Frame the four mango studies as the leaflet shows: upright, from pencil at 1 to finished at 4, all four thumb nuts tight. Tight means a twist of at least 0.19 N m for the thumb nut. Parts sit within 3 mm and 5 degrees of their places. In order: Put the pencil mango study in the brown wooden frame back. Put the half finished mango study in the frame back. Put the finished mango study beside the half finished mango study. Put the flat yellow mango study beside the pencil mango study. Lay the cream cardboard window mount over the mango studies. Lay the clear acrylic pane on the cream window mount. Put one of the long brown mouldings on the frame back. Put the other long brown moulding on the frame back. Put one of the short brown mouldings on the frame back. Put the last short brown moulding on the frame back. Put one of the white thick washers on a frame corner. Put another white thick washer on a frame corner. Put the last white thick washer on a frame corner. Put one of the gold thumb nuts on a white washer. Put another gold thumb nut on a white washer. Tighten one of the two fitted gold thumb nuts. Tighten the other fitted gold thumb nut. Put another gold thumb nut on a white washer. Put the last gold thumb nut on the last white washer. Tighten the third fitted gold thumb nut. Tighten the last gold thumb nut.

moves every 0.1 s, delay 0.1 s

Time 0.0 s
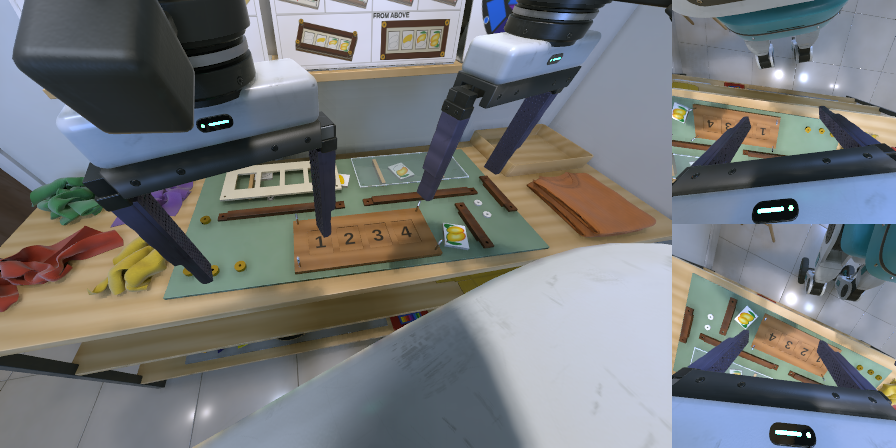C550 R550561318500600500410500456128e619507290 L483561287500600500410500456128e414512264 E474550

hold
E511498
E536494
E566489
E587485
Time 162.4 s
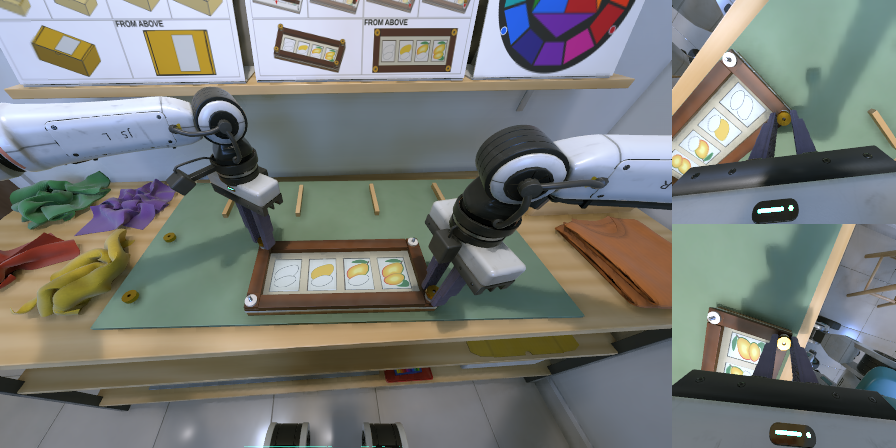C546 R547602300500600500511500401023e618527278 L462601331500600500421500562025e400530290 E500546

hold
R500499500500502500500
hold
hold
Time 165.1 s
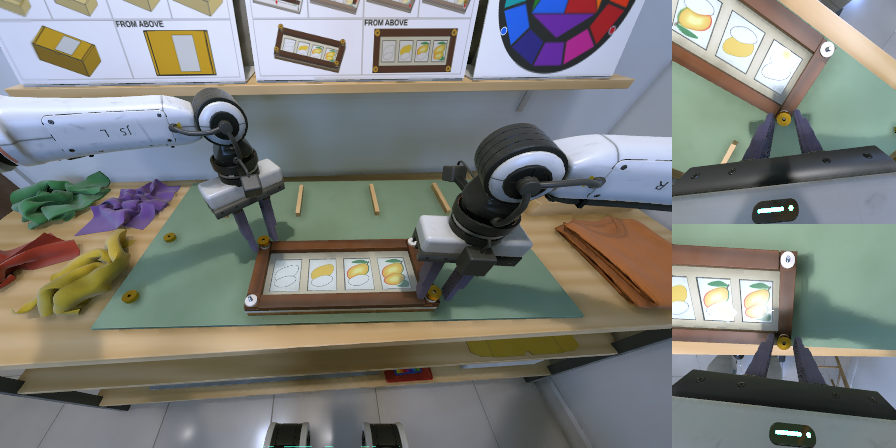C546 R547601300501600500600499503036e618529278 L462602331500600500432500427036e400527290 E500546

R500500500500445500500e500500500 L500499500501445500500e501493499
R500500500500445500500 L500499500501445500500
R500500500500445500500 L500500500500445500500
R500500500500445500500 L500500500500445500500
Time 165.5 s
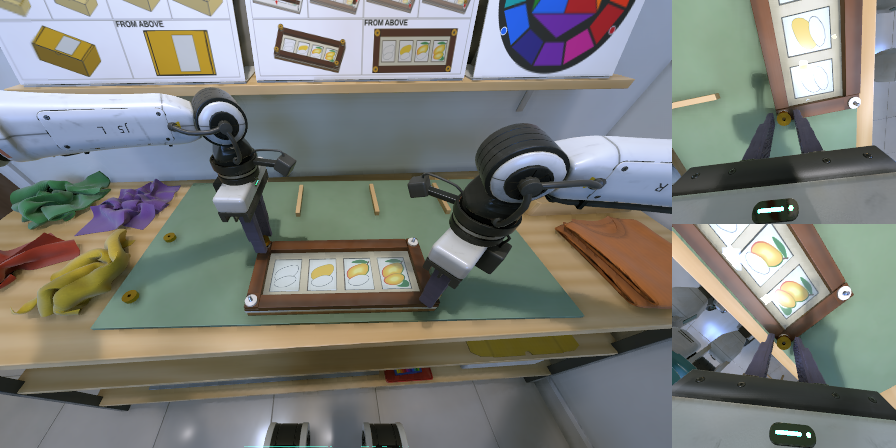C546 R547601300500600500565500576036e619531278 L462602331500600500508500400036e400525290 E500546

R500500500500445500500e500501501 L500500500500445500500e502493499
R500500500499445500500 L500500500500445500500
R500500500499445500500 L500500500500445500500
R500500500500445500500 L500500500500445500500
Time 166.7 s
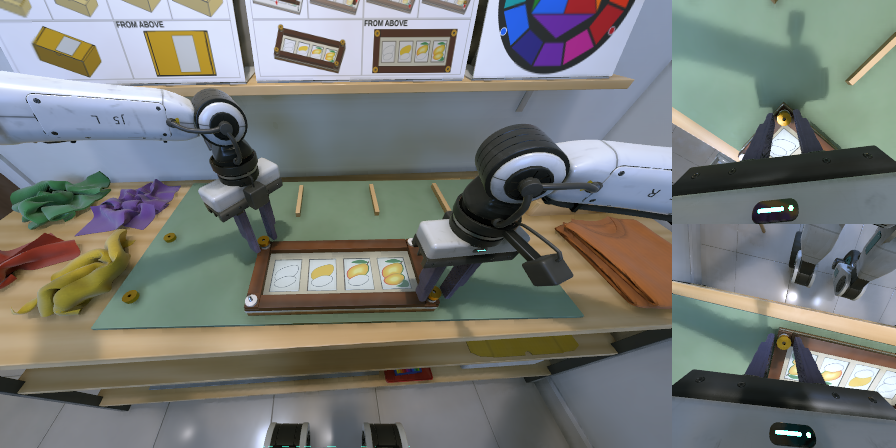C546 R547602300500600500402500479036e619535278 L462602331500600500554500584036e403517288 E500546

R500500500500471500500 L500500500500471500500
R500500500500486500464 L500500500500486500464
R500500500500495500500 L500500500500495500500
hold
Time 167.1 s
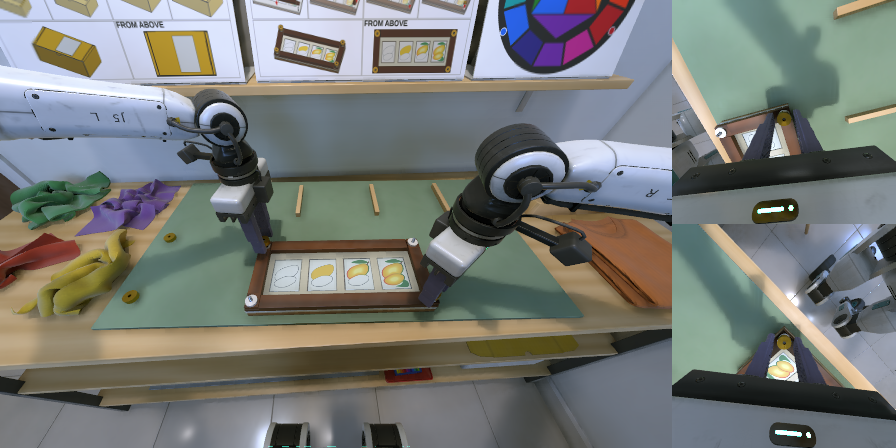C546 R547602300500600500423500436036e619535279 L462602331500600500509500600036e403516288 E500546

hold
hold
hold
R500500500500513500500 L500500500500513500500
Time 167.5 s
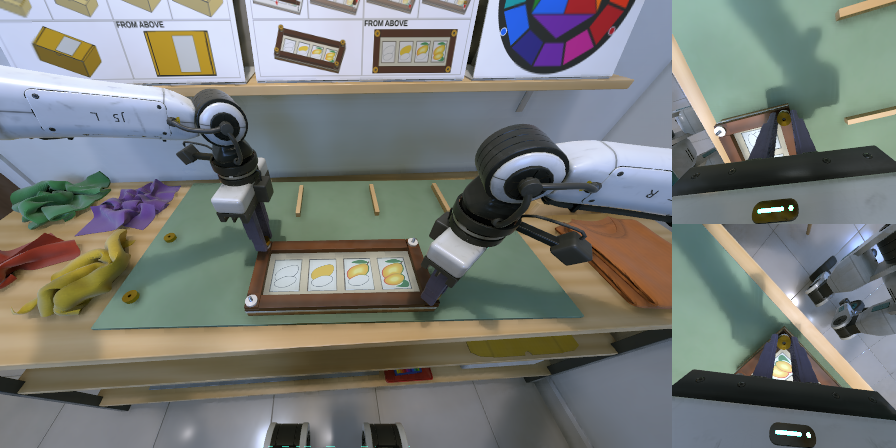C546 R547602300500600500424500435023e619535279 L462602331500600500508500600025e403516288 E500546

R500500500500535500500e500496500 L500500500500535500500e499503500
R500500500500551500500 L500500500500551500500
R500500500500556500500 L500500500500556500500
R500500500500556500500 L500500500500557500500
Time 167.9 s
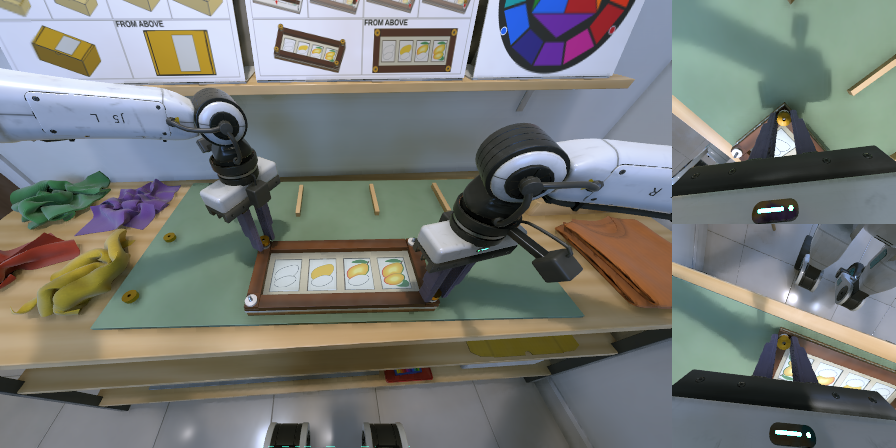C546 R547601300500600500401500486023e619534278 L462602331500600500559500580025e403517288 E500546

R500500500500556500500e498494500 L500500500500557500500
R500500500500556499500 L500500500500557500500e499504501
R500500500500556499500 L500500500500557500500
R500500500500557500500 L500500500500557500500
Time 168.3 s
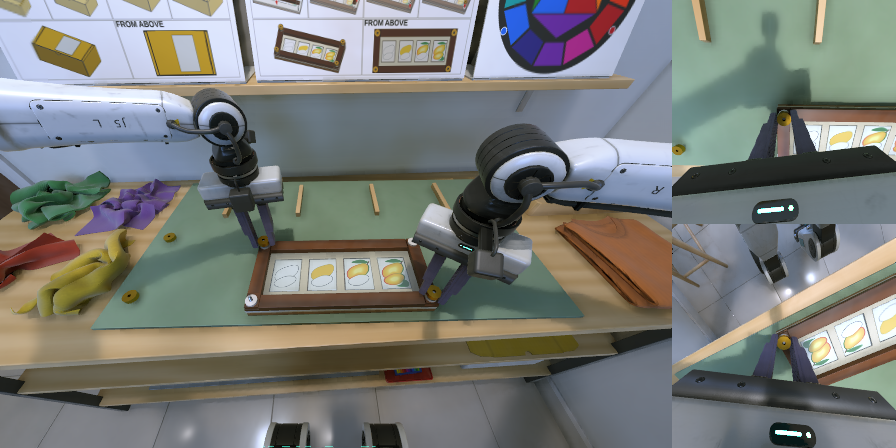C546 R547602300500600500423500564023e619533278 L462602331500600500600500508025e402520289 E500546

R500500500500557500500 L500500500500557500500
R500500500500556499500 L500500500500557500500
R500499500500556500500e499496500 L500500500500557500500e499503500
R500499500500557500500 L500500500500557500500
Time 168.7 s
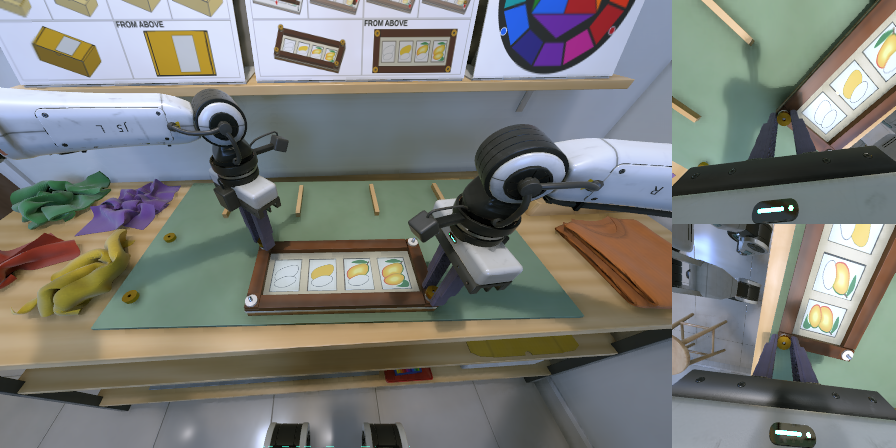C546 R547602300500600500497500600023e619533278 L462602331500600500571500430025e401524289 E500546

R500499500500557500500 L500500500500557500500
R500499500500556500500e498496500 L500500500500556500500
R500499500500556499500 L500500500500556500500
R500499500500556499500 L500500500500557500500
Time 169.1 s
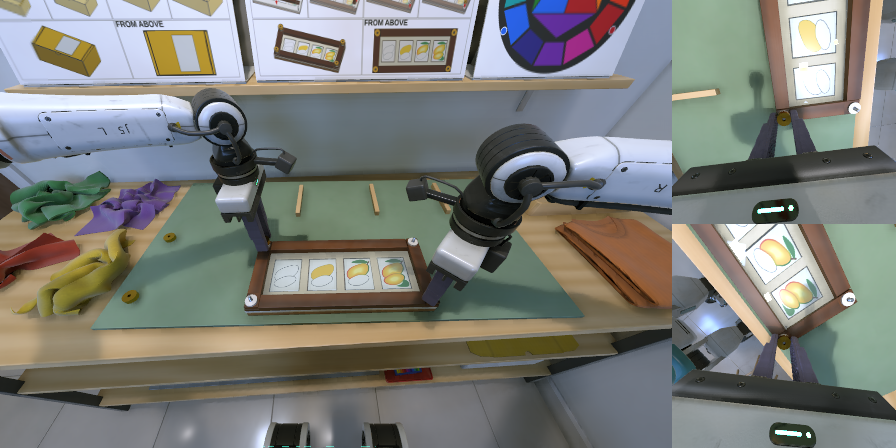C546 R547602300500600500573500568023e619531278 L462602331500600500495500400025e400525289 E500546

R500499500500556500500 L500499500500557500500e499502500
R500499500500557500500 L500499500500557500500
R500499500500557499500e500495500 L500499500500557500500
R500499500500556499500 L500499500500557500500
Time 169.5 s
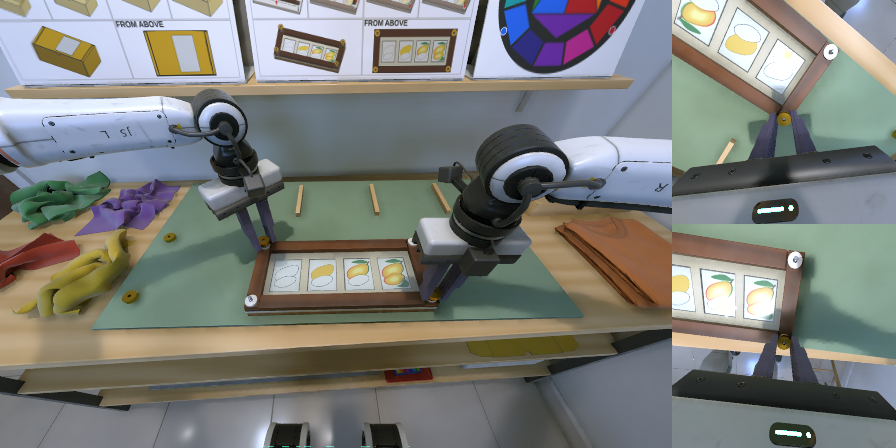C546 R547602300500600500599500490023e619530278 L462602331500600500421500439025e400527290 E500546

R500499500500556499500 L500499500500557500500
R500499500500557499500e499494500 L500499500500557500500e499501500
R500499500500557499500 L500499500500557500500
R500499500500556499500 L500499500500557500500
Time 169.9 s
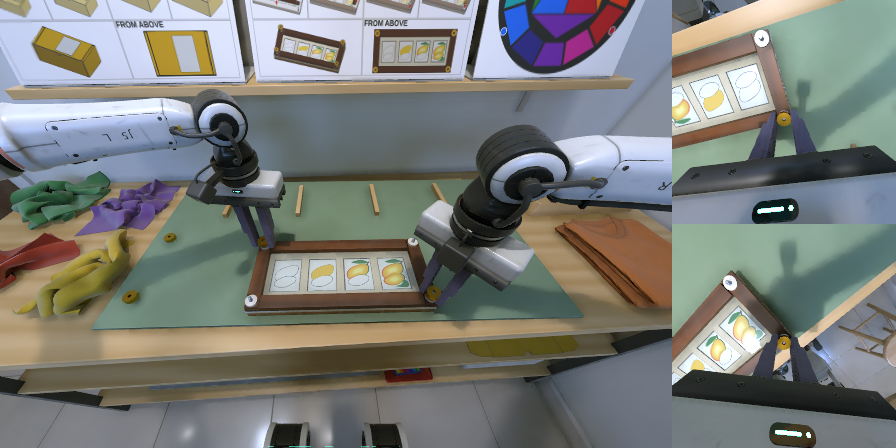C546 R547602300500600500558500419023e619529278 L462602331500600500402500520025e400529290 E500546

R500499500500556499500e499495500 L500499500500557500500
R500499500500544499500 L500499500500544500500
R500499500500521500500 L500499500500521500500
R500499500500506500500
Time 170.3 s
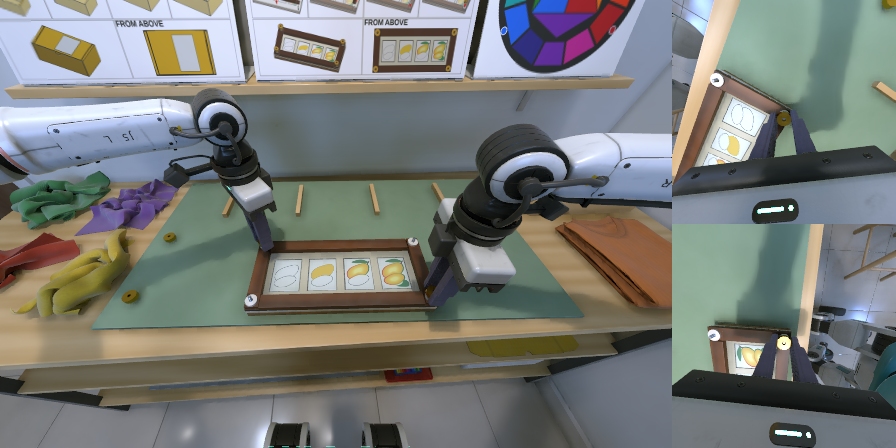C546 R547602300500600500492500400023e618527277 L462602331500600500438500579025e399531290 E500546

hold
L500499500500500500500
hold
R500499500500499500515 L500499500500500500514
R500499500500499500513 L500499500500500500511
hold
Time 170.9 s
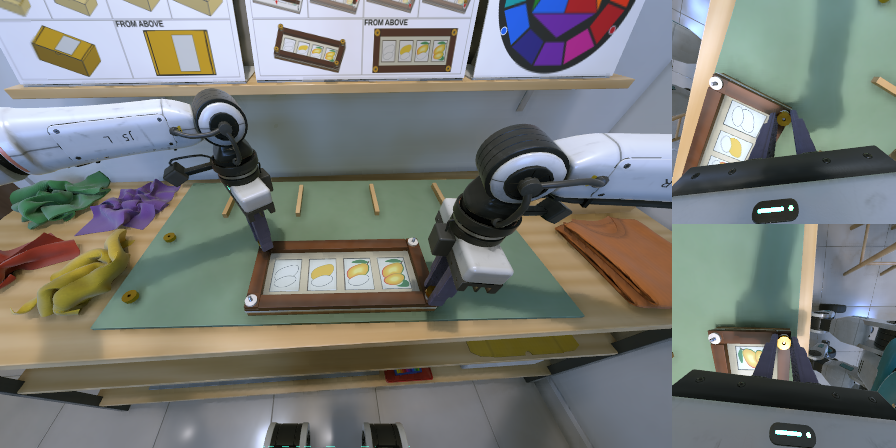C546 R547602300500600500491500400023e618527277 L462602331500600500439500580025e399531290 E500546

hold
hold
hold
R500500500500488500500 L500501500500488500500
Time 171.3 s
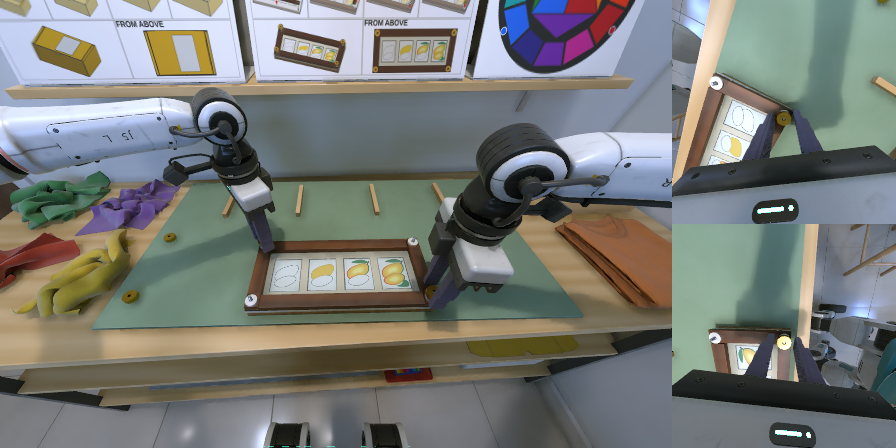C546 R547601300500600500491500400036e618527277 L462601331500600500439500580036e399531290 E500546

R500500500500466500500 L500500500500466500500e500494499
R500500500500450500500 L500500499500450500500
R501500500500445500500 L500500500500445500500
R500500500500445500500e500501500 L500501500500445500500
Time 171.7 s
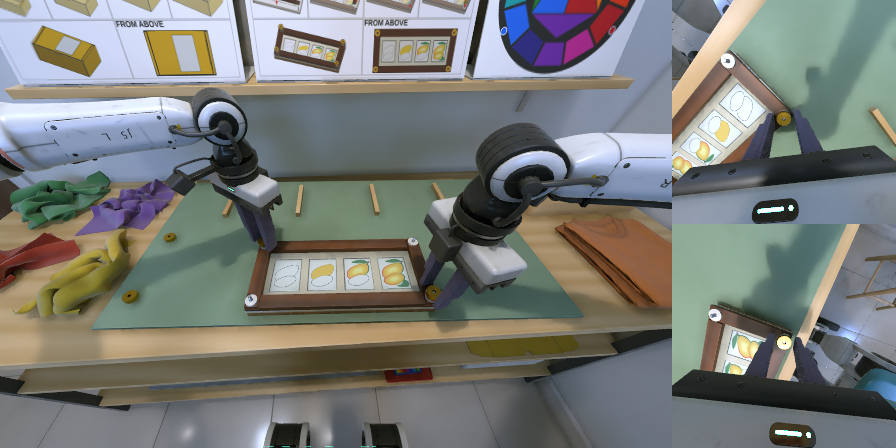C546 R547601300500600500534500406036e618528278 L462602331500600500411500546036e400529290 E500546

R500500500500445500500 L500500500500445500500
R500500500500445500500 L500499500500445500500e500494499
R500500500500445500500 L500499500500445499500
R500500500500445500500 L500500500500444500500
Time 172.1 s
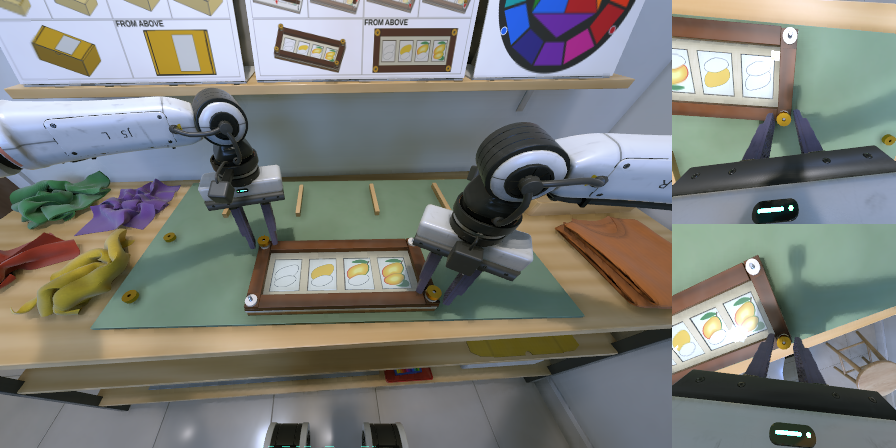C546 R547601300500600500592500461036e619529278 L462602331500600500406500466036e400528290 E500546

R500500500500445500500 L500501500500444500500
R500500500500445500500e500501500 L500500500500445500500e501494499
R500500500500445500500 L500500500500445500500
R500500500499444500500 L500499500500445500500
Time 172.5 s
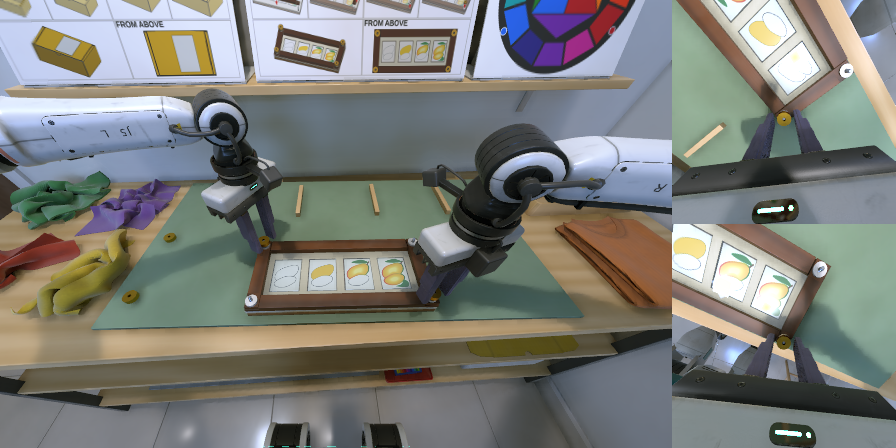C546 R547601300501600500591499542036e619530278 L462602331500600500462500407036e400526290 E500546

R500501500499444500500e501501500 L500500499500445500500
R500500500500445501500 L500500500500445500500
R500499500500445501500 L500500500501445500500e501493499
R500500500500445500500 L500500500501445500500
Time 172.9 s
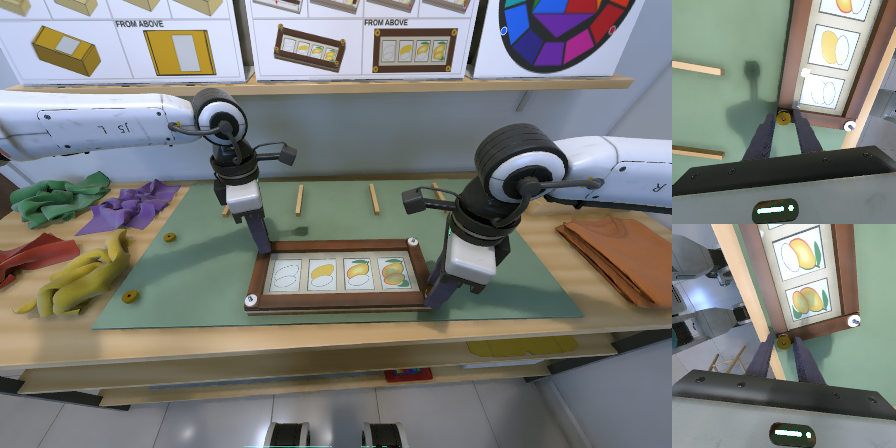C546 R547601300500600500530500595036e619531278 L462602331500600500543500409036e401525290 E500546

R500500500500445500500 L500500500500445500500
R500500500500445500500 L500500500500445500500
R500500500500445500500e499501501 L500500500500445500500e503492499
R500501500500445500500 L500500500500445500500
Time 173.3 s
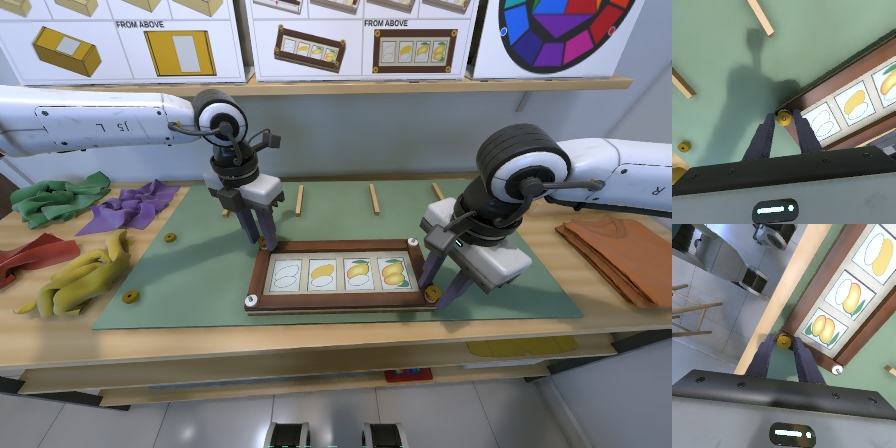C546 R547601300500600500450500587036e619533278 L462602331500600500595500470036e401522289 E500546

R500500500500445500500 L500499500500444500500
R500500500500445500500 L500500500500444500500
R500500500500444500500e498499501 L500500500500445500500
R500500500500444500500 L500500500500445500500
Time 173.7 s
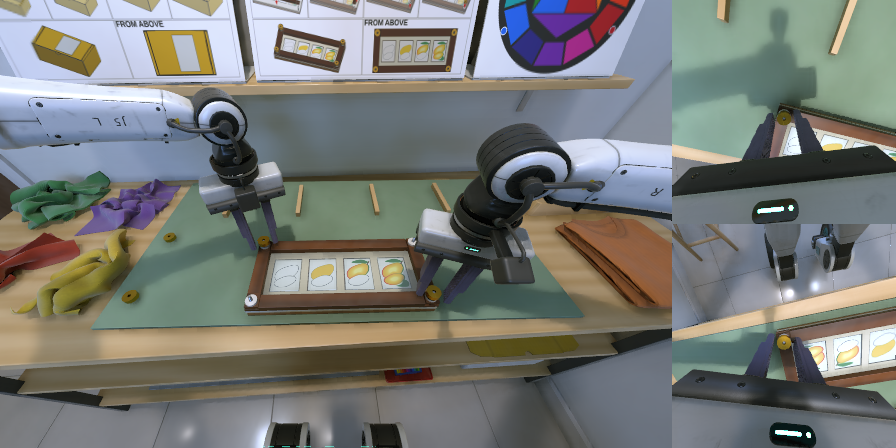C546 R547601300500600500402500522036e619534278 L462602331500600500586500551036e402519289 E500546

R500500500500445500500 L500500500500445500500e504490499
R500500500500455500500 L500500500500454500500
R500500500500471500500 L500499500500471500500
R500500500500485499464 L500500500500486500464
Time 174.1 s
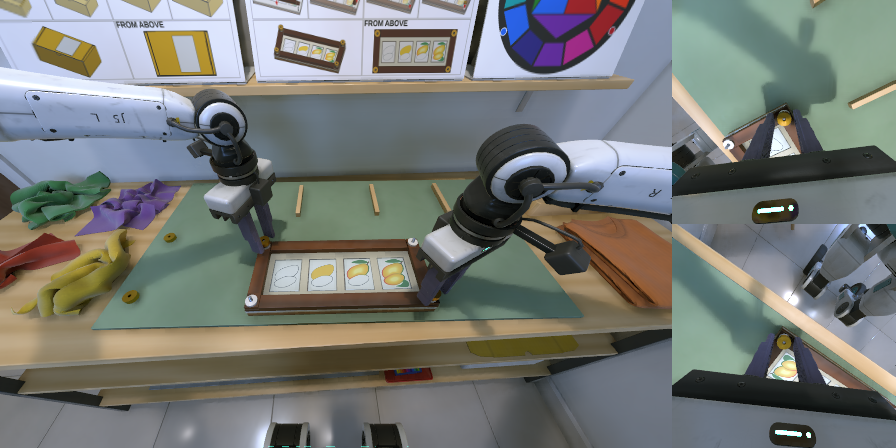C546 R547602300500600500415500447036e619535278 L462602331500600500526500597036e403516288 E500546

hold
hold
L500500500500500500500
hold
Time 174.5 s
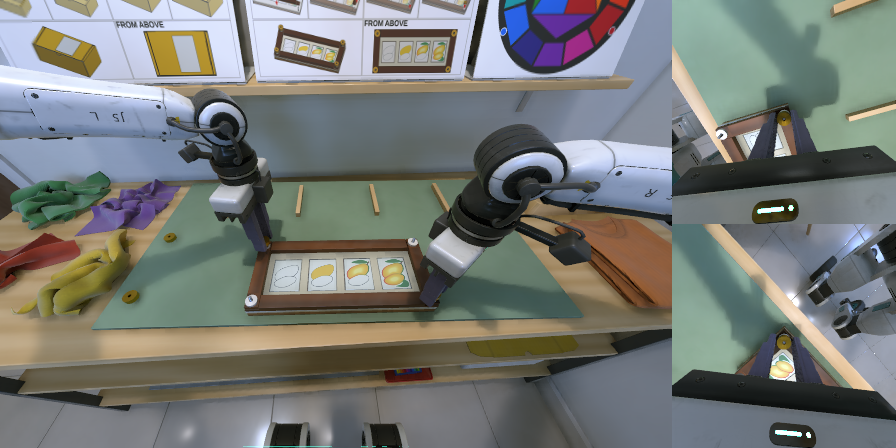C546 R547602300501600500423500436024e619535279 L462602331500600500514500599025e403516288 E500546

hold
R500500500500513500500 L500500500500513500500
R500500500500535500500 L500500500500535500500
R500500500500551500500 L500500500500551500500
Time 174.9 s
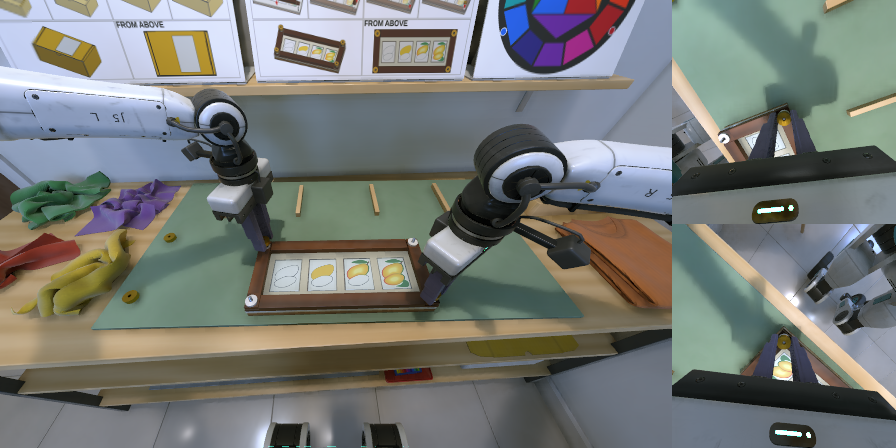C546 R547602300501600500414500448023e619535279 L462602331500600500528500596025e403516288 E500546

R500500500500556500500e500494499 L500500500500556500500
R500500500500556500500 L500500500500556500500
R500500500500556500500 L500500500500556500500e499504501
R500500500500556500500 L500500500500556500500
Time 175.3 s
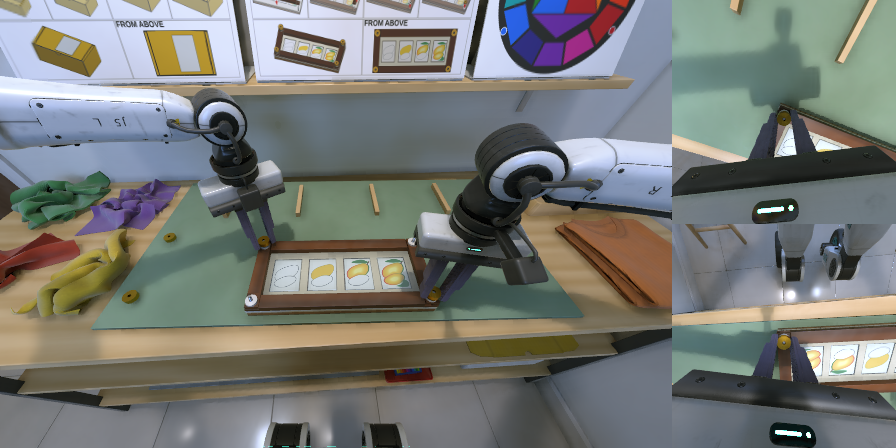C546 R547602300500600499404500528023e619533278 L462602331500600500590500545025e402520289 E500546

R500500500500556499500 L500500500500556500500
R500500500500556499500 L500500500500556500500
R500500500500557499500e500496500 L500500500500557500500
R500500500500557500500 L500500500500557500500
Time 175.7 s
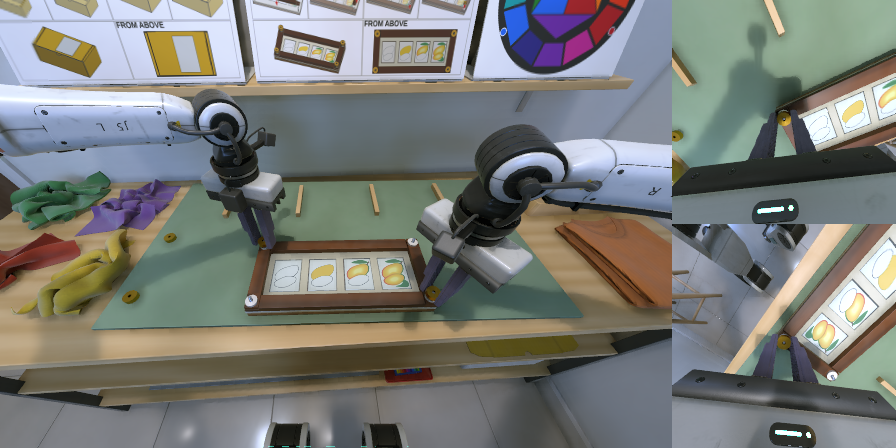C546 R547602300500600500457500590023e619533278 L462602331500600500593500463025e401522289 E500546

R500500500500556499500 L500500500500556500500e499503500
R500499500500556499500 L500500500500556500500
R500499500500556500500 L500500500500556500500
R500499500501556500500e499494499 L500500500500556500500
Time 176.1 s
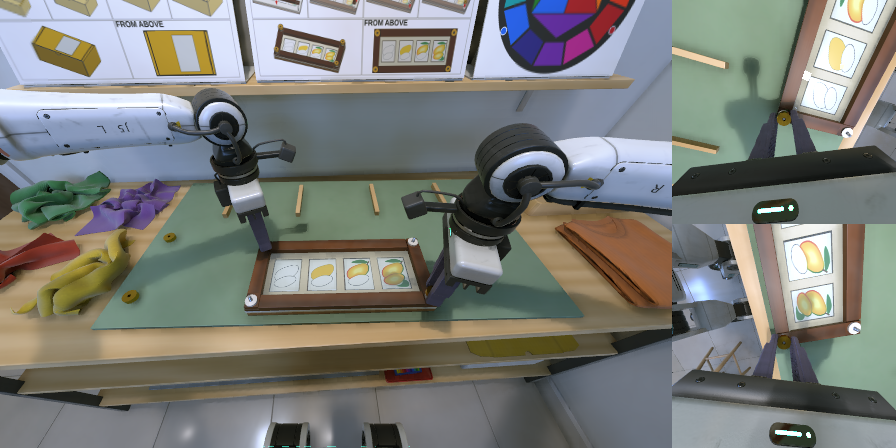C546 R547602300500600499539501592023e619532278 L462602331500600500533500406025e401524289 E500546

R500499500501557499500 L500500500500557500500
R500499500500557499500 L500500500500557500500e499502500
R500499501500556500500 L500500500500556500500
R500499501500556500500 L500500500500556500500
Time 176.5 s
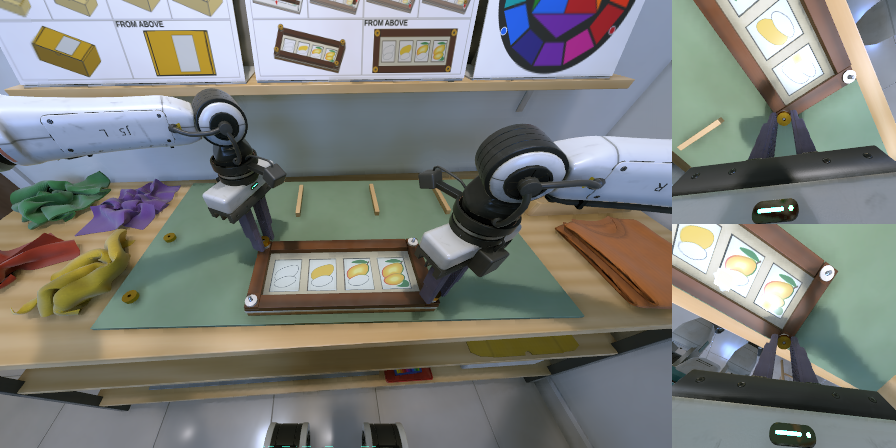C546 R547602300500600500595500531023e619530278 L462602331500600500451500413025e400527290 E500546

R500499501500556499500e500496500 L500499500500556500500
R500499500500557499500 L500499500500556500500
R500499500500557499500 L500499500500556500500
R500499500500556499500e499494500 L500499500500557500500e500501500
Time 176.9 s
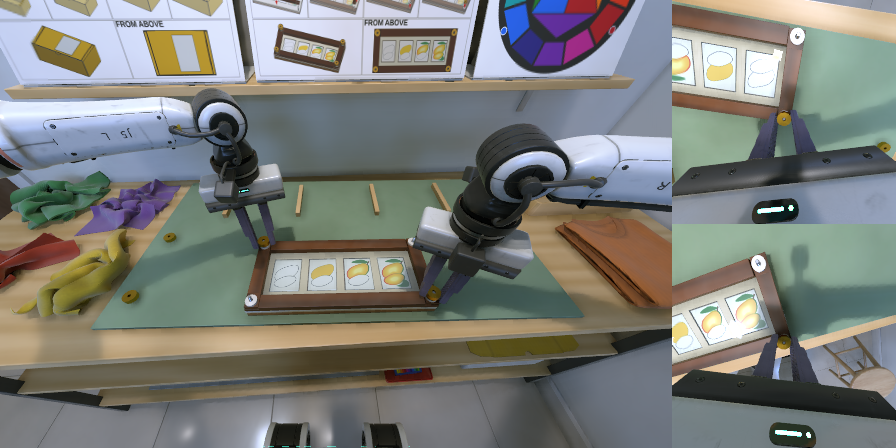C546 R547602300500600499586500450023e619529278 L462602331500600500402500478025e400529290 E500546

R500499500500556499500 L500499500500557500500
R500499500500556499500 L500499500500556500500
R500499500500556499500 L500499500500556500500
R500499500500544499500 L500499500500544500500
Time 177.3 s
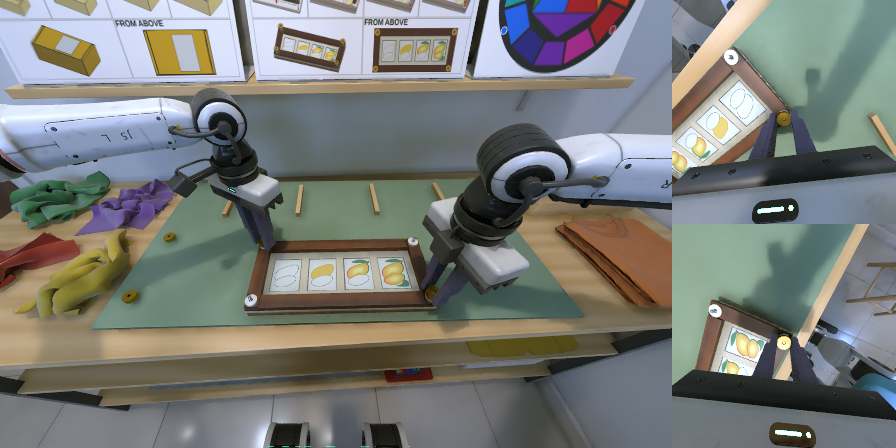C546 R547601300500600500520500402023e619528277 L462602331500600500419500559025e399530290 E500546

R500499500500522499500e500494500 L500499500500521500500
hold
hold
L500499500500500500500
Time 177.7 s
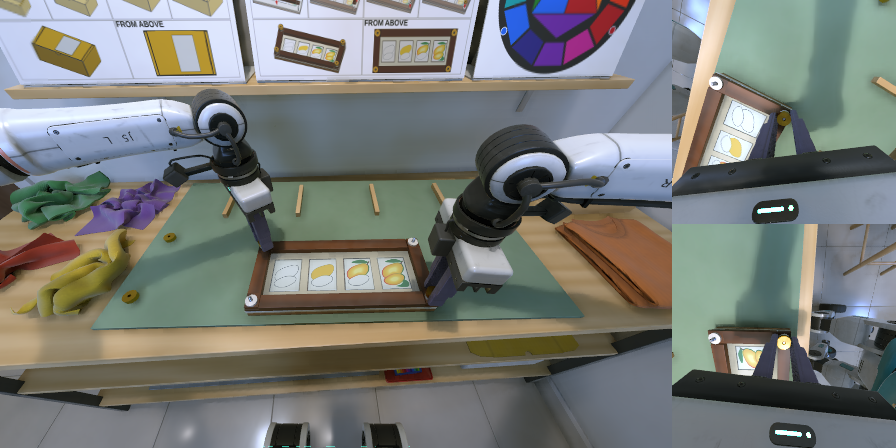C546 R547602300500600500490500400023e618526277 L462602331500600500439500580025e399531290 E500546

R500499500500500500515 L500499500500500500515
R500499500500500500513 L500499500500500500511
hold
hold
hold
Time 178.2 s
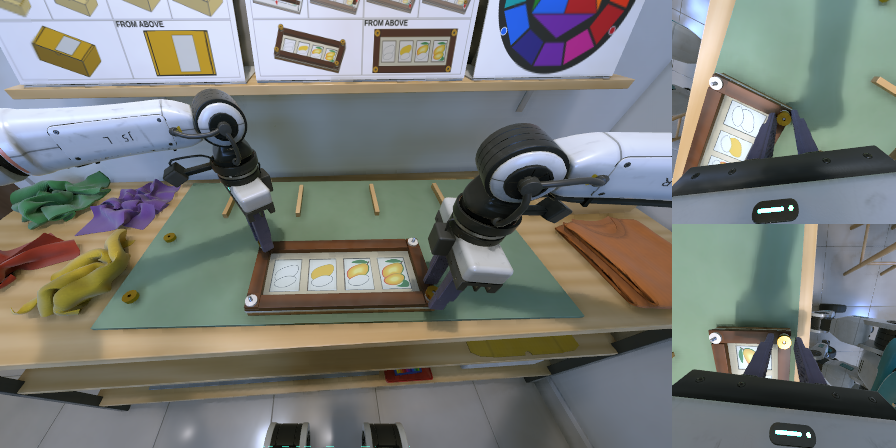C546 R547601300500600500490500400038e618526277 L462602331500600500439500580039e399531290 E500546

hold
R500500500500487500500 L500501500500488500500
R500500500500465500500 L500501500500466500500e501496500
R501500500500450500500 L500500499500450500500
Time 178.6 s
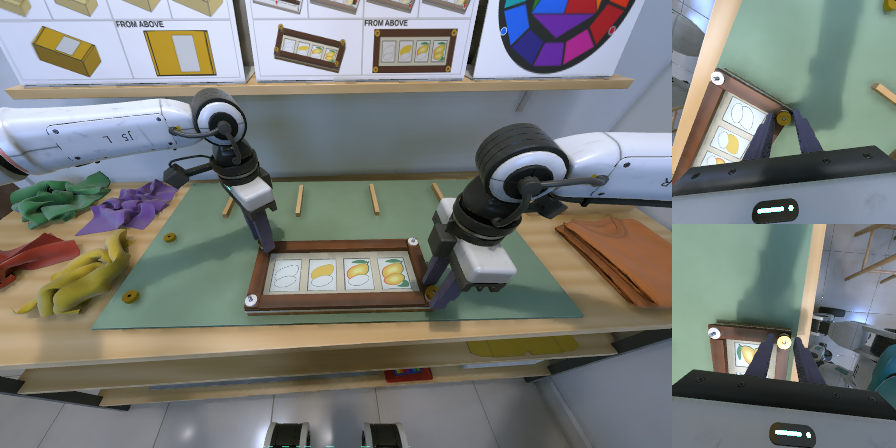C546 R547601300500600500505500400036e618527278 L462602331500600500429500570036e399531290 E500546

R501500500500446500500 L500499499500445500500
R500500500500445500500 L500500500500445500500e500495499
R499500500500445500500 L500500500500445500500
R500500500500445500500e500500500 L500500500500445500500
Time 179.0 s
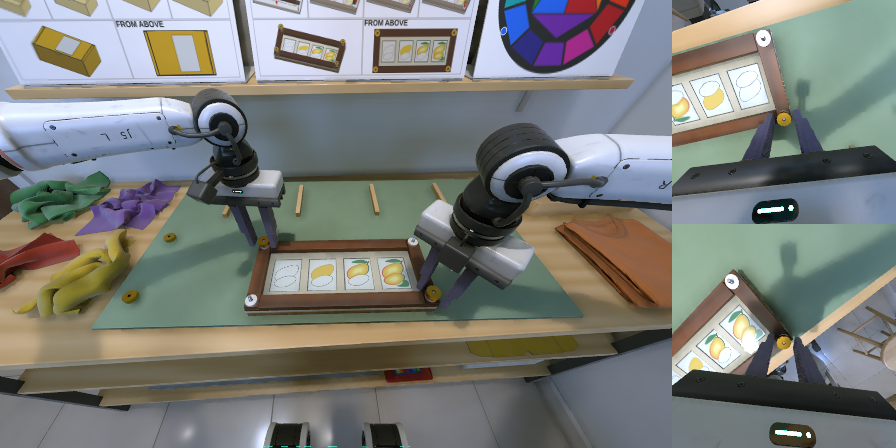C546 R547601300500600500576500435036e619528278 L462602331500600500400500497036e400529290 E500546

R500500500500445500500 L500500500500445499500
R500500500500445500500 L500500500500445499500
R500500500500444500500 L500500500500444500500e502494500
R500500500500444500500 L500500500500444500500
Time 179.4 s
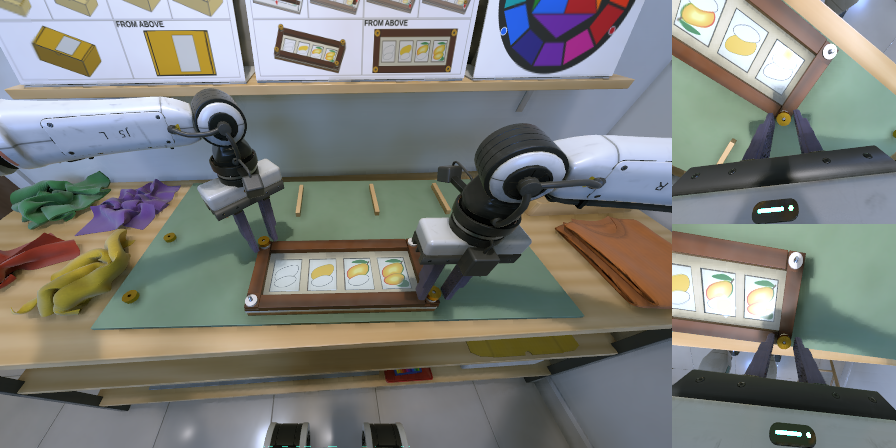C546 R547601300501600500599499512036e619530278 L462602331500600500435500424036e400528290 E500546

R500500500499445500500 L500500500500445500500
R500500500499445500500e501501500 L500500500500445500500
R500500500500445501500 L500500500500445500500
R500500500500445501500 L500500500500445500500e501493499
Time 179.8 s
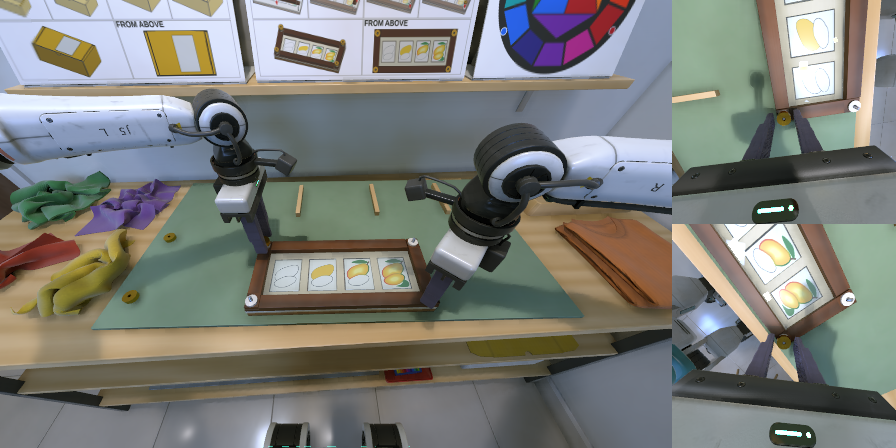C546 R547602300501600500558500582036e619531278 L462602331500600500513500401036e400526290 E500546

R500500500500445500500 L500500500500445500500
R500500500500445500500 L500499501500445500500
R500500500500445500500e500501500 L500500500500445500500
R500500500500445500500 L500500500501445500500
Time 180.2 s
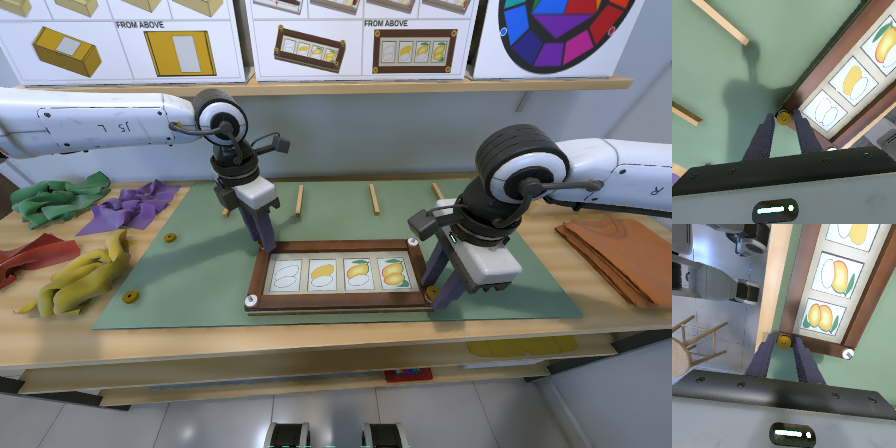C546 R547602300500600500479500598036e619533278 L462602331500600500582500442036e401524289 E500546

R500500500500444500500 L500500499501445500500e502493499
R500500500500445500500 L500500500500445500500
R500500500500445500500 L500500500500445500500
R500500500500445500500e499500501 L500500500500444500500e503491499
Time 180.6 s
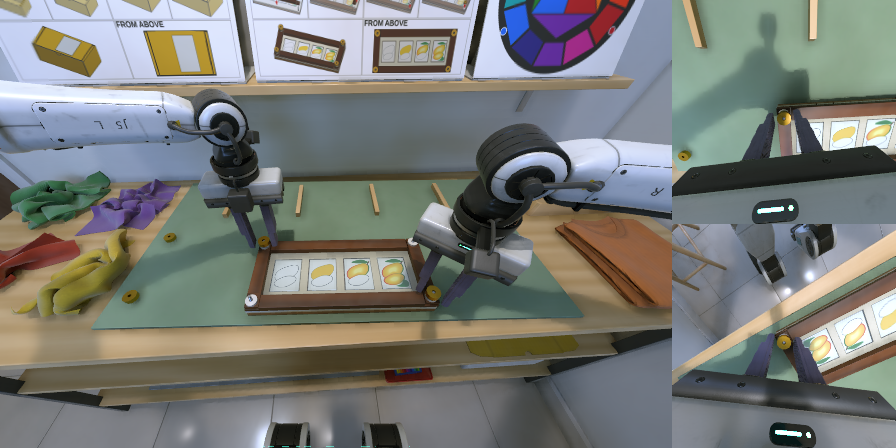C546 R547601300500600500414500551036e619534278 L462602331500600500598500521036e401521289 E500546

R500500500500445500500 L500499500500445500500
R500500500500445500500 L500499500500445500500
R500500500500445500500 L500500500500445500500
R500500500500454500500e498501501 L500500500500454500500
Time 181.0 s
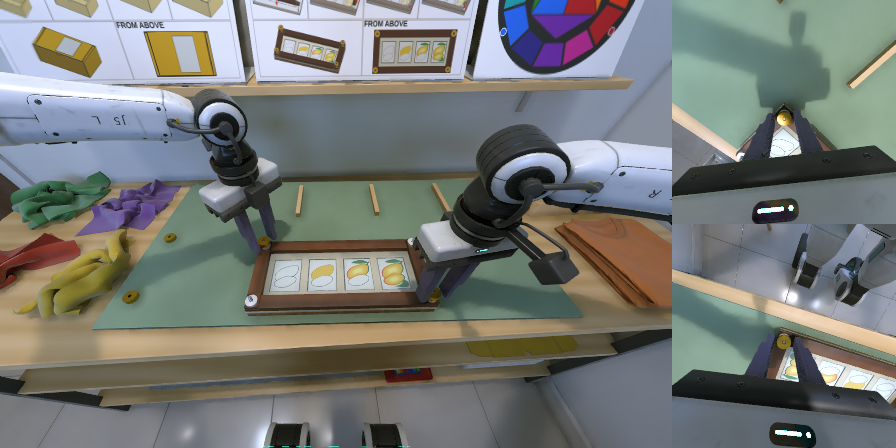C546 R547602300500600500404500471036e619535278 L462602331500600500550500587036e402518289 E500546

R500500500500471500500 L500500500500471500500
R500500500500485500464 L500500500500486500464
L500500500500495500500
hold
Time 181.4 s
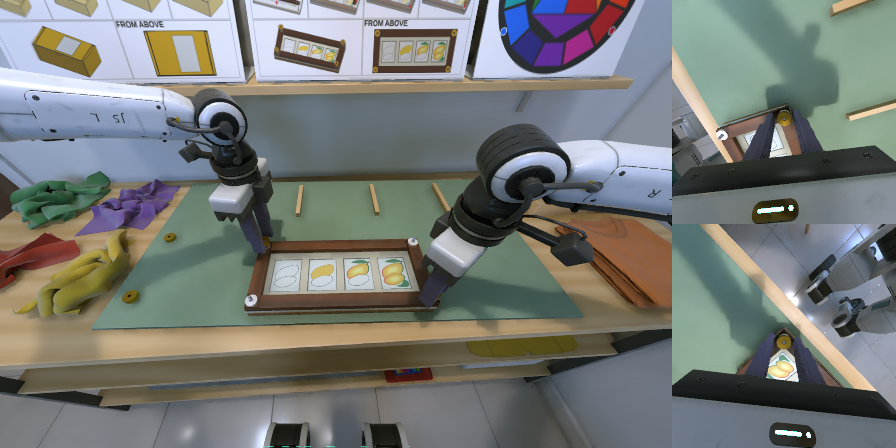C546 R547602300500600500423500436036e619535278 L462602331500600500514500599036e403517288 E500546

hold
hold
hold
R500500500500513499500 L500500500500513500500
R500500500500535499500 L500500500500535500500e499502500
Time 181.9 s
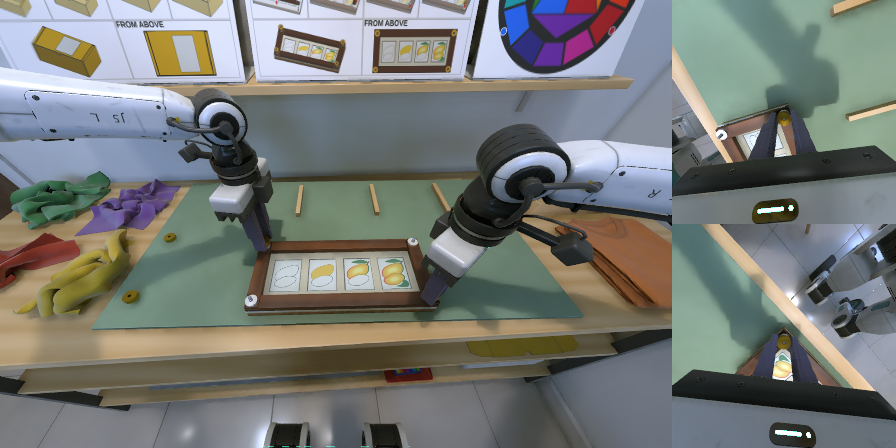C546 R547602300500600500423500436023e619535278 L462602331500600500514500599025e403516288 E500546

R500500500500551500500 L500500500500551500500
R500500500500556500500e500494499 L500500500500556500500
R500500500500556500500 L500500500500556500500
R500500500500556500500 L500500500500556500500
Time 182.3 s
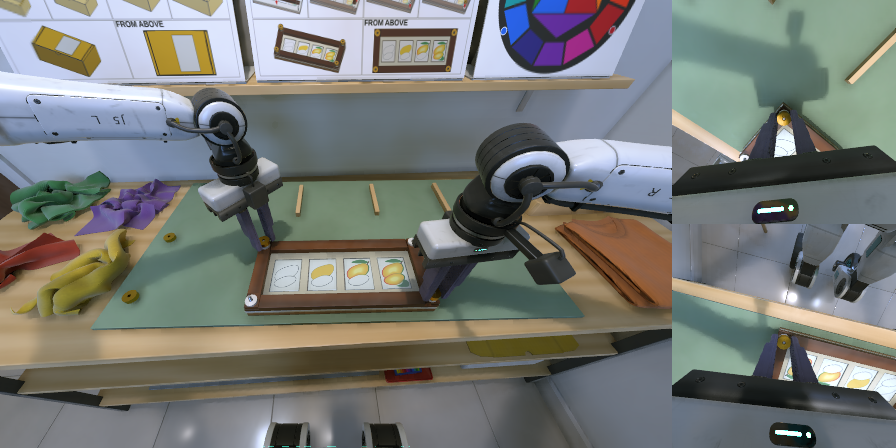C546 R547601300500600500400500497023e619534278 L462602331500600500572500570025e402518289 E500546

R500500500500556499500 L500500500500556500500
R500500500500556499500 L500500500500556500500e499504501
R500500500500556500500 L500500500500556500500
R500500500500557500500e500494499 L500500500500557500500
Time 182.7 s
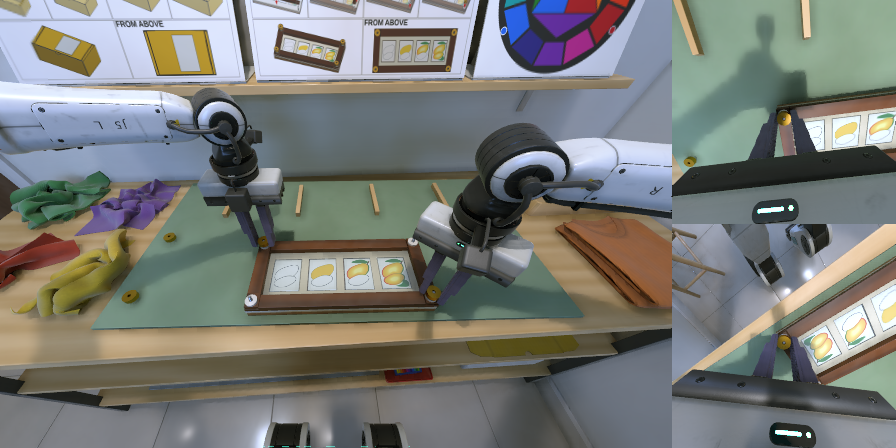C546 R547602300500600500431500573023e619533278 L462602331500600500600500493025e401522289 E500546

R500500500500557500500 L500500500500557500500
R500500500500556500500 L500500500500556500500
R500500500500556499500 L500500500500556500500e499503500
R500500500500556499500 L500500500500556500500
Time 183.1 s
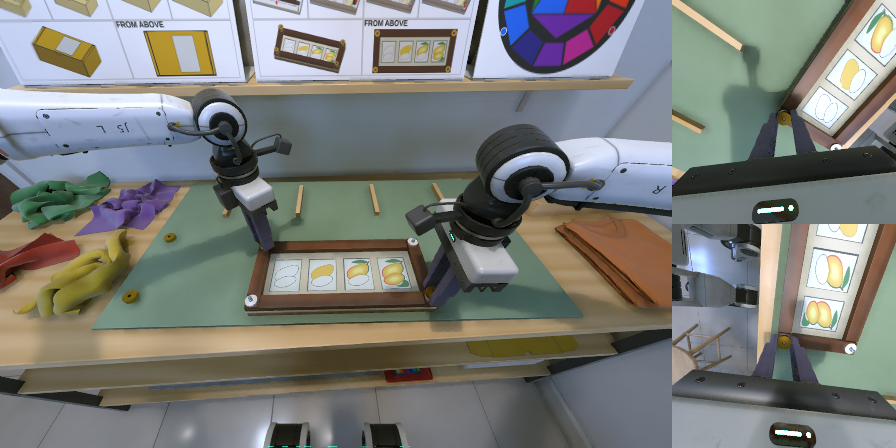C546 R547602300500600500509500600023e619532278 L462602331500600500561500421025e400525289 E500546

R500500500500557500500 L500500500500556500500
R500499500500557500500e500495499 L500500500500556500500
R500499500500556500500 L500500500500557500500
R500499500500556500500 L500500500500557500500
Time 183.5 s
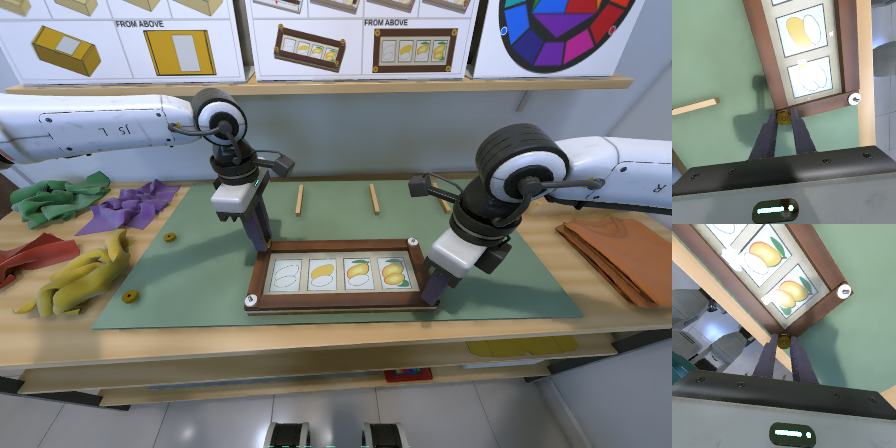C546 R547602300500600500581500559023e619531278 L462602331500600500481500402025e400526290 E500546

R500499500500556499500 L500500500500556500500e499502500
R500499500500556499500 L500500500500556500500
R500499500500557499500e499494500 L500500500500556500500
R500499500500557499500 L500500500500556500500
